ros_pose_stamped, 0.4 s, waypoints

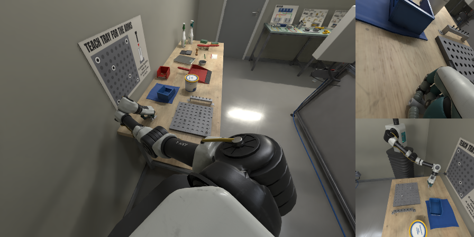R 579 -273 902, 0 0 -100, -11 -99 0, 1, tips 18 34 106, 18 58 108, 6 44 64, -9 41 58, -21 40 52. Base. Head -43 50. Camera 50 -55 1542, 47 -43 -77, -68 -74 0
pose: {position: {x: 0.5788, y: -0.2731, z: 0.9024}, orientation: {x: 0.998, y: -0.056, z: -0.001, w: 0.001}}
gripper: {position: 0.0013}
thumb: {thumb_x: 0.0177, thumb_y: 0.0343, thumb_z: 0.1059}
index: {index_x: 0.0184, index_y: 0.0576, index_z: 0.1078}
middle: {middle_x: 0.0063, middle_y: 0.0435, middle_z: 0.0643}
ring: {ring_x: -0.0095, ring_y: 0.0410, ring_z: 0.0576}
little: {little_x: -0.0213, little_y: 0.0402, little_z: 0.0517}
base: {forward: 0.0000, left: 0.0000, turn_left: 0.000}
head: {pan: -0.744, tilt: 0.875}

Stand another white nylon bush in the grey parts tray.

pose: {position: {x: 0.5423, y: -0.3033, z: 0.9228}, orientation: {x: 0.998, y: 0.056, z: -0.002, w: -0.011}}
gripper: {position: 0.0000}
thumb: {thumb_x: 0.0186, thumb_y: 0.0374, thumb_z: 0.1040}
index: {index_x: 0.0194, index_y: 0.0526, index_z: 0.1058}
middle: {middle_x: 0.0063, middle_y: 0.0445, middle_z: 0.0633}
ring: {ring_x: -0.0105, ring_y: 0.0420, ring_z: 0.0566}
little: {little_x: -0.0210, little_y: 0.0404, little_z: 0.0514}
